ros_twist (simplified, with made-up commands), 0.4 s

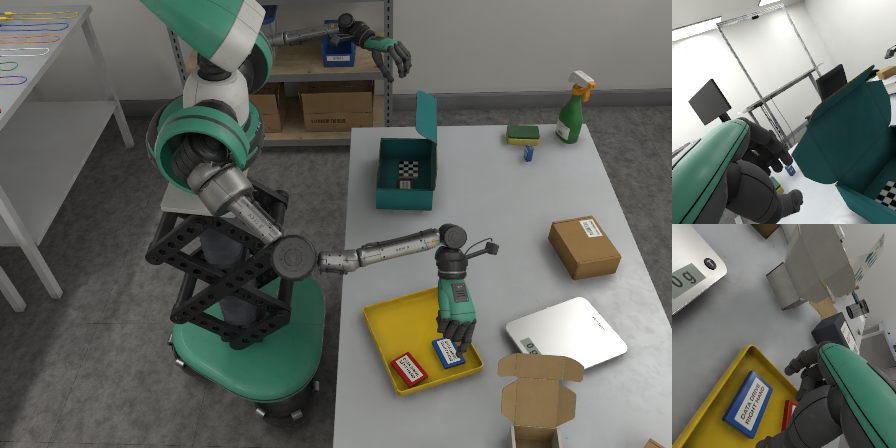R 581 -436 820, -25 -10 -96, 36 -93 1, 55, tips 15 -1 125, 15 94 126, 6 43 73, -10 40 65, -22 39 59. L 476 376 978, 41 -44 -80, -70 40 -59, 28, tips 15 -25 125, 21 -68 125, 4 -68 126, -13 -69 121, -27 -71 109. Base. Camera 440 -1217 1917, -8 71 -70, 100 5 -6

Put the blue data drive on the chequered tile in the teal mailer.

right_twist: {linear: {x: 0.002, y: 0.002, z: -0.090}, angular: {x: 0.02, y: 0.00, z: -0.05}}
right_gripper: {position: 0.059}
right_thumb: {thumb_x: 0.000, thumb_y: -0.003, thumb_z: 0.001}
right_index: {index_x: 0.000, index_y: 0.000, index_z: 0.000}
right_middle: {middle_x: 0.000, middle_y: 0.000, middle_z: 0.000}
right_ring: {ring_x: 0.000, ring_y: -0.002, ring_z: 0.002}
right_little: {little_x: 0.000, little_y: 0.000, little_z: 0.000}
left_twist: {linear: {x: 0.000, y: 0.000, z: 0.000}, angular: {x: 0.00, y: 0.00, z: 0.00}}
left_gripper: {position: 0.028}
left_thumb: {thumb_x: 0.000, thumb_y: 0.000, thumb_z: 0.000}
left_index: {index_x: 0.000, index_y: 0.000, index_z: 0.000}
left_middle: {middle_x: 0.000, middle_y: 0.000, middle_z: 0.000}
left_ring: {ring_x: 0.000, ring_y: 0.000, ring_z: 0.000}
left_little: {little_x: 0.000, little_y: 0.000, little_z: 0.000}
cmd_vel: {linear: {x: 0.000, y: 0.000}, angular: {z: 0.000}}
